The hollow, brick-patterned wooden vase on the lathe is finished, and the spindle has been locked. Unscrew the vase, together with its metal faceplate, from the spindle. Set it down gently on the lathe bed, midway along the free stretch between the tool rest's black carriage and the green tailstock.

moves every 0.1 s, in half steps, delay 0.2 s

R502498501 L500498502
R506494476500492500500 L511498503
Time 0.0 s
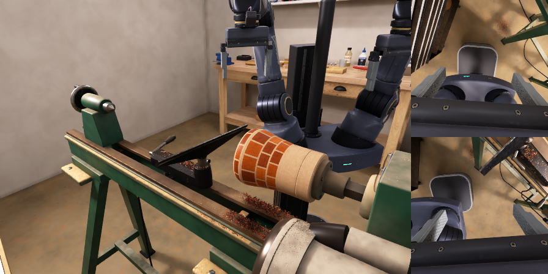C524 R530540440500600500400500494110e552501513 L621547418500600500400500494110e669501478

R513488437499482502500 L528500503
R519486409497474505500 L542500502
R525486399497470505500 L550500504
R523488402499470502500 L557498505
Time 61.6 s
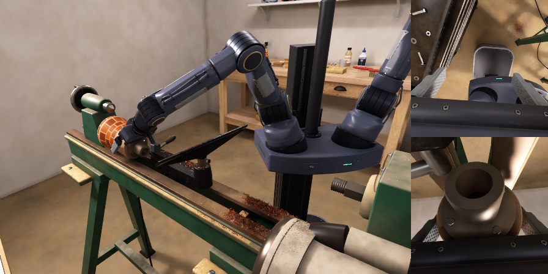C524 R430600459446569548433500425110e530524445 L669547421500600500400500494110e691502495

R535452473
R544432464
R549420461
R550412459e543468522
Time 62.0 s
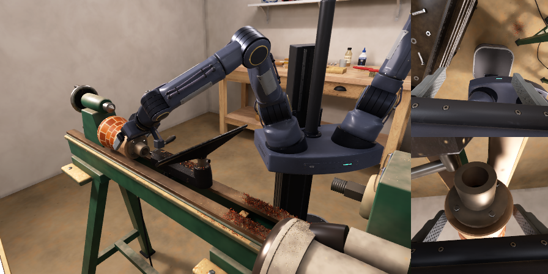C524 R436592454446569548434500425110e537518448 L668547421500600500400500494110e691502495

R548406462e539472522
R543404466
R536406472
R525424481
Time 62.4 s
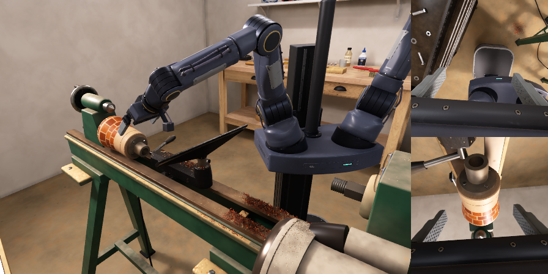C524 R445576446445569548434500425110e543513452 L669547421500600500400500494110e691502495

R515442489
R509466494
hold
R501498503
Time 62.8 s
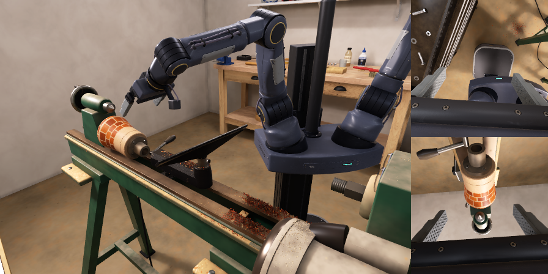C524 R450559441446569548434500425110e547509457 L669547421500600500400500494110e691502495

R501498503
hold
hold
hold
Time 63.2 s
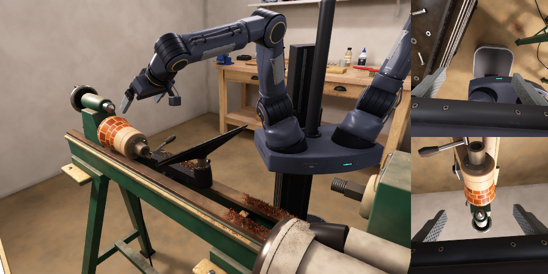C524 R451558441446569548434500425110e547509457 L669547421500600500400500494110e691502495

hold
hold
hold
hold
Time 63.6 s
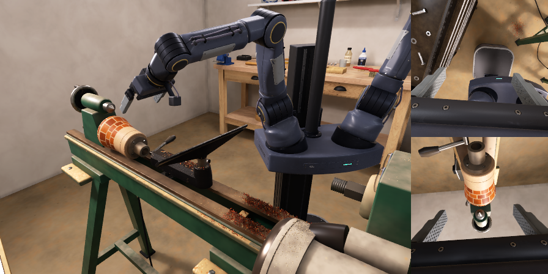C524 R451558441446569548434500425110e547509457 L669547421500600500400500494110e691502495

done
